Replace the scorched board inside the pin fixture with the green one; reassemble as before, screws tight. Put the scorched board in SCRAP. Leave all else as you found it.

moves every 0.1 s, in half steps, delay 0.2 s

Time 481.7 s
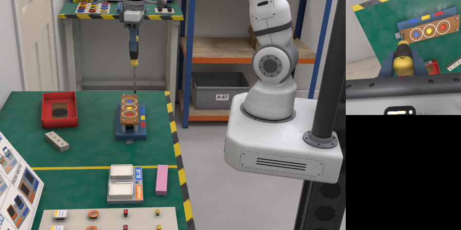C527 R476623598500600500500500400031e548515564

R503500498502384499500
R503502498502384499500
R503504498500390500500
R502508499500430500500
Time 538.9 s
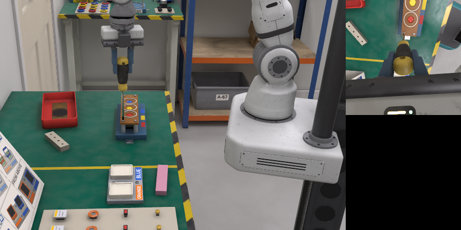C527 R470624550500600500597500525031e549514549

R498506501498596501500
R497506502498616501500
R497506502499620498500
R497506502499620498500
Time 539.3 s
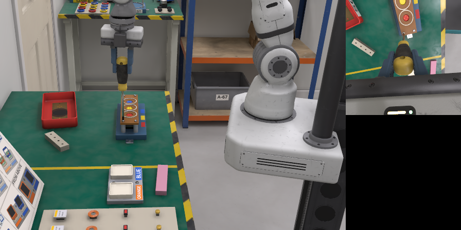C527 R470624550500600500598500482031e549514549

R500506503500620500500
R500506503498618501500
R501506504498618501500
R501506504497620500500
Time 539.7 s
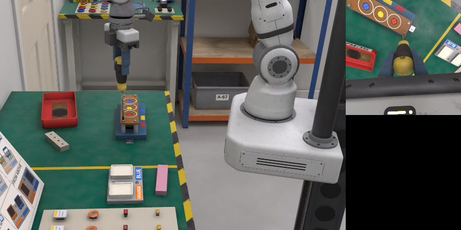C527 R470624550500600500550501413031e548514550

R500506503499620498500
R501506502500620500500
R504506502500618500500
R504506502498618501500
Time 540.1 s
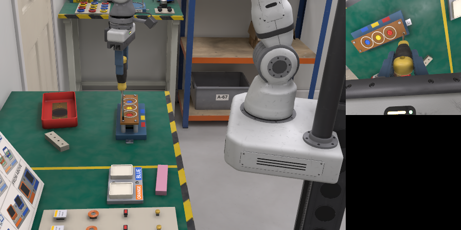C527 R470624551500600500467500406031e548514550

R504506502497620500500
R503506500499620498500
R503506498500620500500
R505506496500618500500
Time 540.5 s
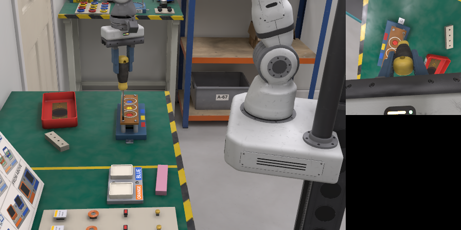C527 R471624552500600500407500463031e549514550

R503506498498618501500
R503506498498620501500
R502506496497620500500
R502506496498618501500
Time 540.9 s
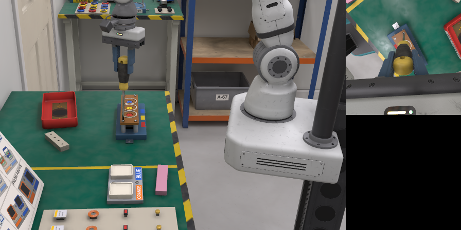C527 R471624551500600500411500546031e550514550

R500506497498612501500
R500500497500572500500
R499492498499520498500
R500490500500458500500
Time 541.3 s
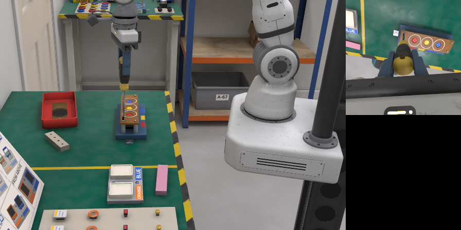C527 R472624550500600500472500596031e550514550

R500492503500412500500
R501498504500388500500
R498500504500384500500
R500500503500384500500
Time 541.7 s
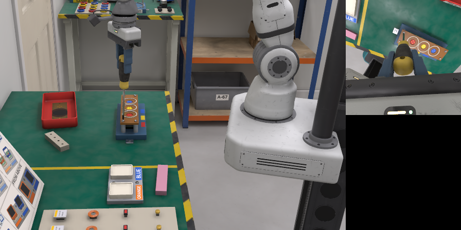C527 R471623551500600500437500578031e551513550

R498498501503384500500
R497500502503384500500
R496500501500384500500
R496500501500382500500
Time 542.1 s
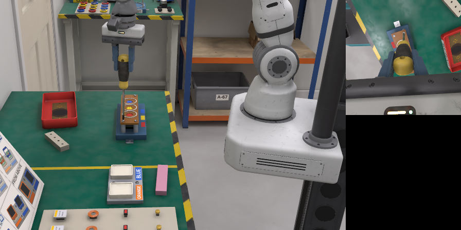C527 R471623551500600501400500504031e550514550

R497498500500382500500
R496498498502384499500
R496500498502384499500
R498500497500384500500
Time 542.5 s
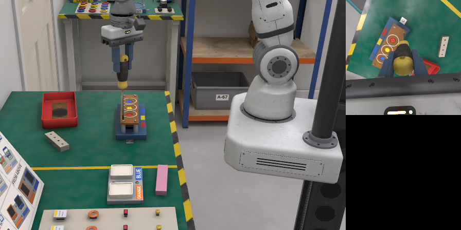C527 R470623551500600500432500427031e550514550

R500500497500384500500
R500500497501382502500
R499500496501382502500
R499498496502384499500
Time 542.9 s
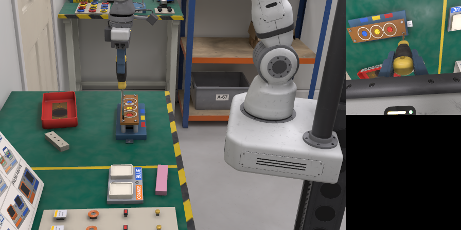C527 R470623551500600500511500401031e549514550

R500498497502384499500
R502500499500384500500
R503500498500384500500
R503502498501382502500
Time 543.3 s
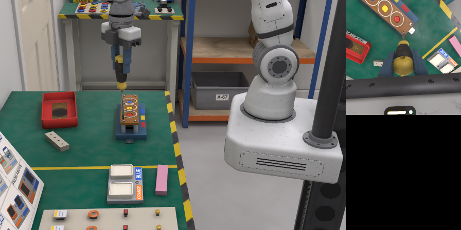C527 R470623550500600500583500444031e549514550

R503504498501390502500
R503508500500432500500
R503510500500474500500
R500510500
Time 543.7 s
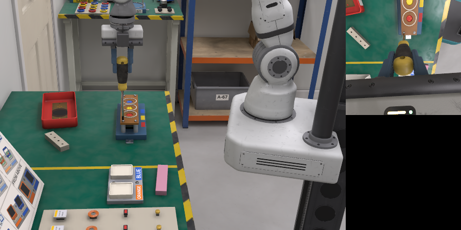C527 R470624550500600500598500520031e549514549

hold
hold
R497506500500550500500
R497506500500598500500
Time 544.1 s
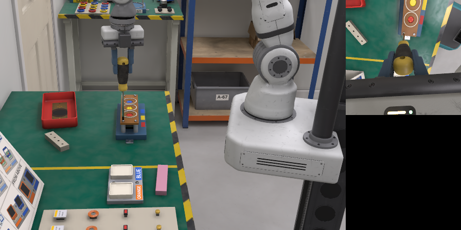C527 R470624550500600500597500525031e549514549

R497506502498616501500
R498506504498618501500
R498506504497620500500
R498506504499620498500
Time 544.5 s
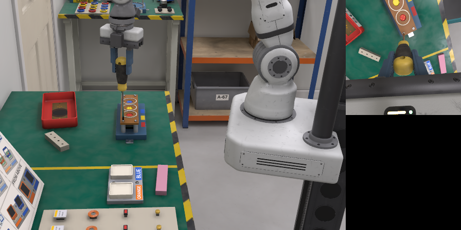C527 R470624550500600500592500461031e549514549

R500506503500618500500
R501506504500618500500
R501506504498620501500
R502506503497620500500
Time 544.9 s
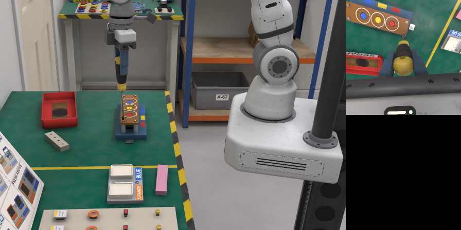C527 R470624551500600500531501405031e548514550

R502506503500618500500
R504506502500618500500
R504506502499620498500
R504506502497620500500
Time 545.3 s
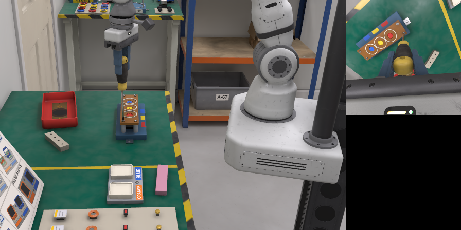C527 R470624551500600500448500414031e549514550

R504506499500620500500
R503506498500620500500
R503506498499618498500
R503506498497618500500
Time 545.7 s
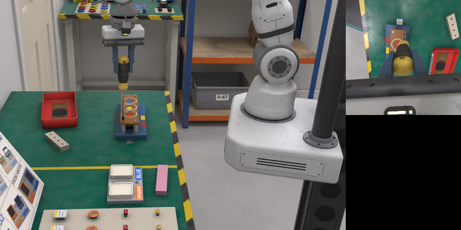C527 R471624551500600500401500484031e549514550

R505506496498620501500
R504506495500620500500
R502506496499618498500
R500506497497610500500
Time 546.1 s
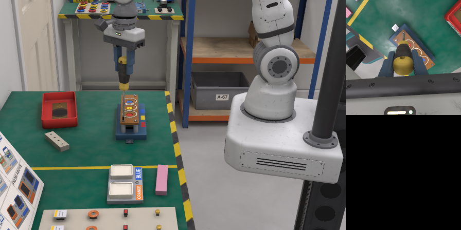C527 R472624551500600500424499565031e550514550

R500498497497572500500
R500492497500522500500
R500490500500460500500
R501492504500410500500
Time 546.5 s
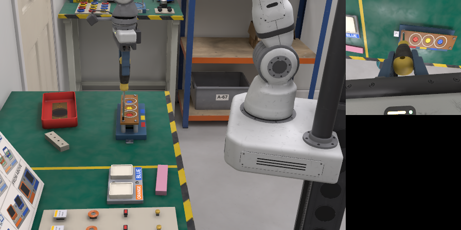C527 R472624550500600500475500597031e550514550

R499496506500388500500
R498500504502384499500
R498500501502384499500
R498500501500384500500
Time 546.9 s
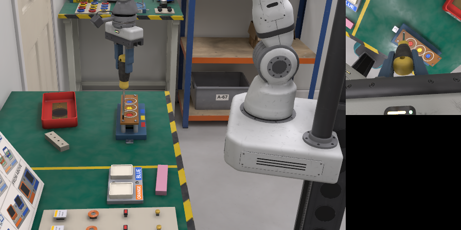C527 R471623551500600500422500563031e551513550

R497500502500382500500
R497500502500382500500
R496498501500384500500
R497498500500384500500
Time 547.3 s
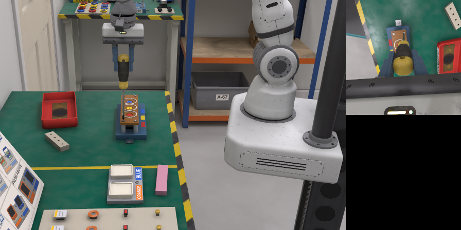C527 R471623551500600500402500482031e550514550

R497500500501384502500
R496500498501384502500
R498500497502382499500
R498500497502382499500
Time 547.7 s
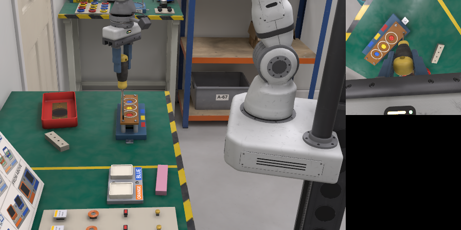C527 R470623551500600500449500414031e549514550

R499500496500384500500
R499498496500384500500
R500498497501384502500
R500500497501384502500
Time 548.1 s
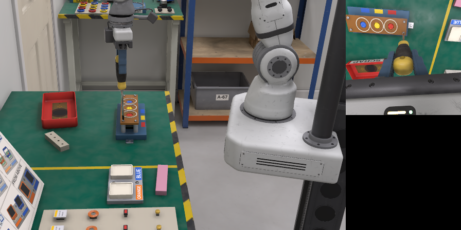C527 R470623551500600500532500405031e549514550

R502500496500382500500
R502500496502382499500
R503502498503384500500
R504504499501392502500
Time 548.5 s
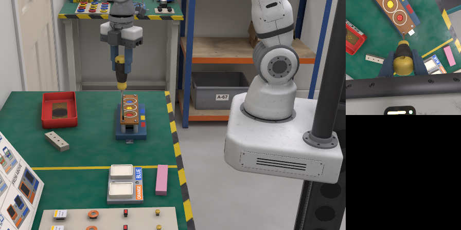C527 R470623550500600500593500463031e549514550

R503508500500432500500
R500510500500474500500
R500508500
hold
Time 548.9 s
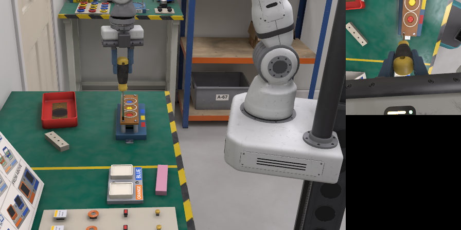C527 R470624550500600500597500524031e549514549

hold
hold
R498506501500548500500
R498506501498596501500
R497508502498618501500
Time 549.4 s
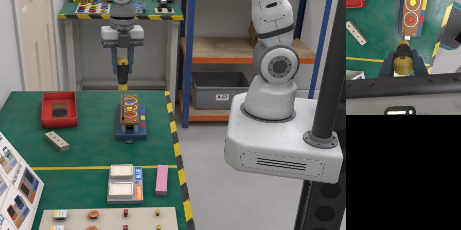C527 R470624550500600500597500525031e549514549

R497508502499620498500
R497508502499618498500
R500508503498618501500
R501508504498620501500
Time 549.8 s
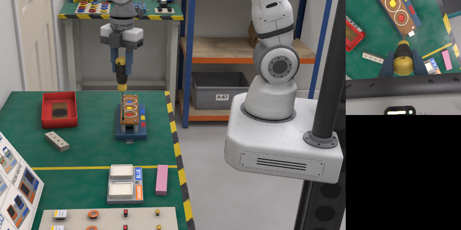C527 R470624550500600500587500451031e548514550

R501508504497620500500
R501508504499620498500
R502508503500620500500
R504508502500618500500
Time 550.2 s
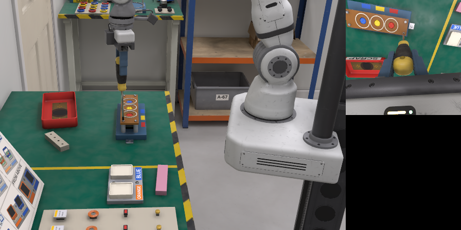C527 R470624551500600500520500402031e548514550

R504508502499618498500
R504508502499620498500
R504508499500620500500
R504508499500618500500
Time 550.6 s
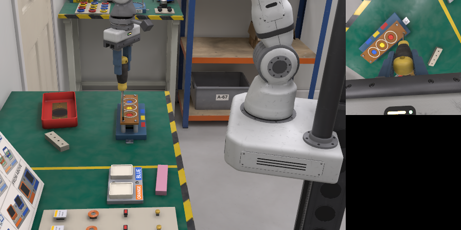C527 R470624551500600500439500421031e549514550

R504508499497618500500
R504508499497620500500
R503508498500620500500
R502508496500620500500
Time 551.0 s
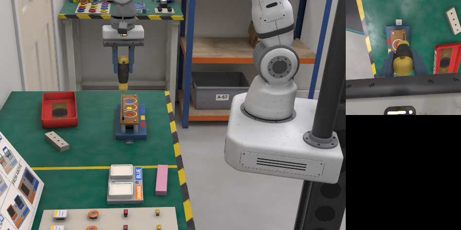C527 R471624551500600500400500494031e549514550

R502508496499618498500
R502508496498618501500
R501506494500612500500
R500500497500572500500
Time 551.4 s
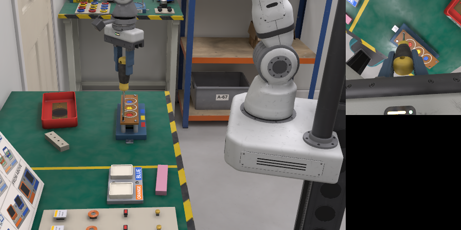C527 R471624551500600500431500572031e549514550

R500492500499520498500
R501490502500460500500
R501492502500412500500
R500498503500388500500
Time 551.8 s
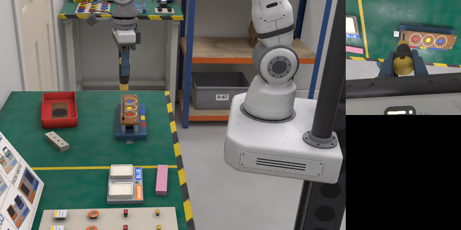C527 R471624550500600500474500597031e550514550

R498500504500384500500
R498500504500384500500
R497498502500382500500
R497498502500382500500
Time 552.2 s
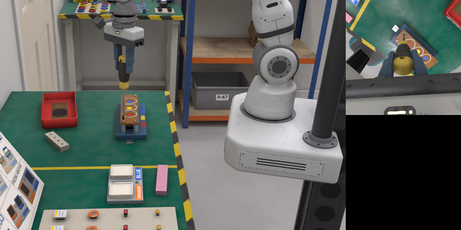C527 R471623551500600500416500554031e550514550

R498500501502384499500
R497500500503384500500
R497500500500384500500
R497500500500382500500
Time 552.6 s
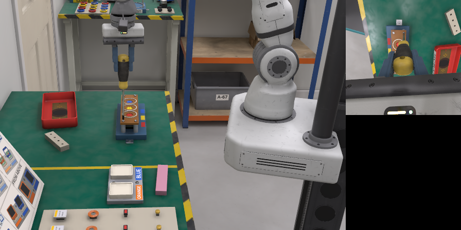C527 R471623551500600500404500472031e550514550

R497500500500382500500
R496500498500384500500
R498500497500384500500
R498500497501384502500
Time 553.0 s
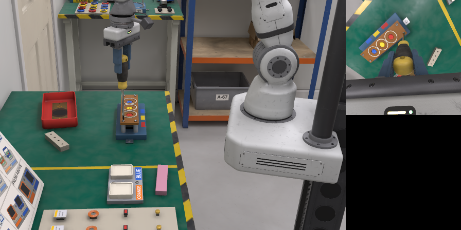C527 R470623551500600500459500409031e549514550

R499498496501384502500
R502498496503382500500
R502500496502382499500
R502500496500384500500
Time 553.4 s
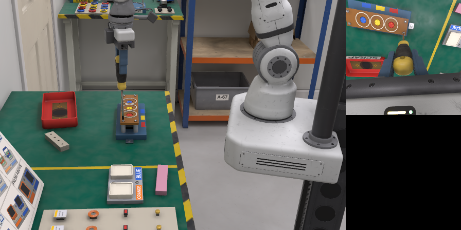C527 R470623551500600500542500409031e549514550

R500500497500384500500
R502500499501384502500
R503504498501390502500
R504508499500430500500
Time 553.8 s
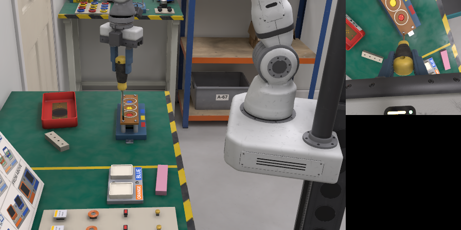C527 R470623550500600500596500473031e549514550

R503512500
hold
R500508500500500500500
hold
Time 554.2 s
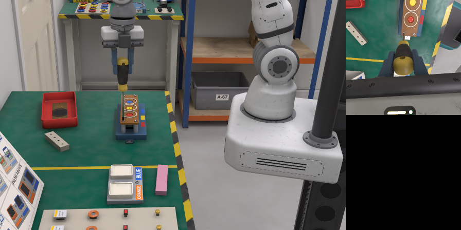C527 R470624550500600500597500525031e549514549

hold
R498506501500546500500
R497506500500590500500
R497506502498608501500
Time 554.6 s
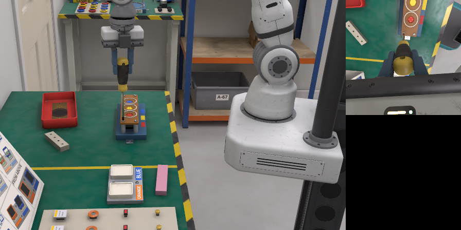C527 R470624550500600500597500525031e549514549

R497506502498610501500
R498506504497612500500
R498506504497610500500
R500506503500594500500
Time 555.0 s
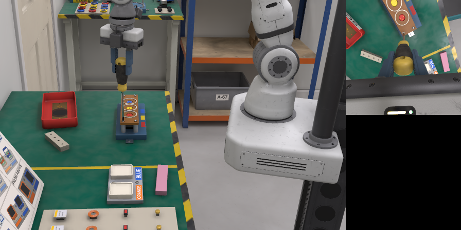C527 R470624550500600500590500456031e548514549

R500506503500580500500
R500506503500572500500
R500506503500570500500
R501506502500572500500
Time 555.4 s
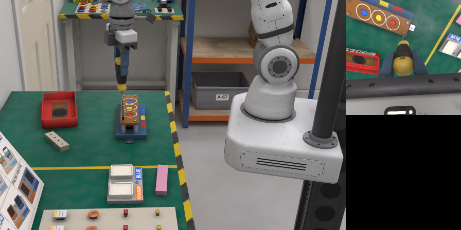C527 R470624550500600500542500409031e548514550

R501506502500572500500
R501506502498572501500
R501506502497568500500
R501506502499554498500
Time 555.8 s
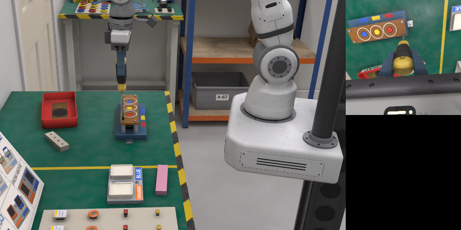C527 R470624551500600500493500400031e548514550

R501506502500538500500
R500500500500500500500
hold
hold
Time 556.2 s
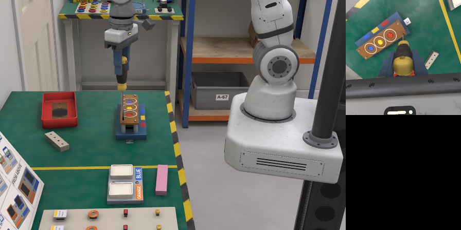C527 R470624551500600500458500409031e548514550

hold
hold
R500498500
R500492500
R500484497499500498500
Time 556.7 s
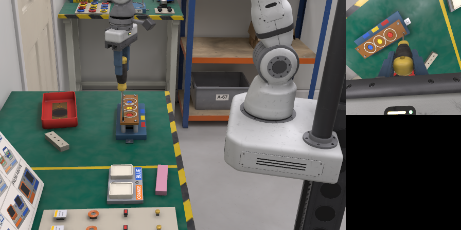C527 R470624551500600500463500407031e548514550

R508480487496494491500
R517484472493486480500
R528504454491474467500
R535522439491468457500
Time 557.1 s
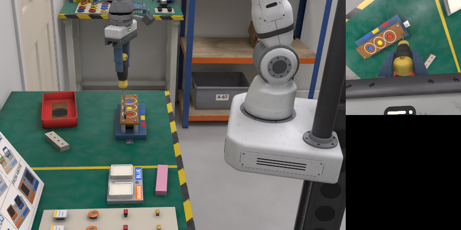C527 R471621549505600498466500406031e549514550

R538532434491464452500
R539536436492464449500
R536544441495468449500
R525554449499472451500
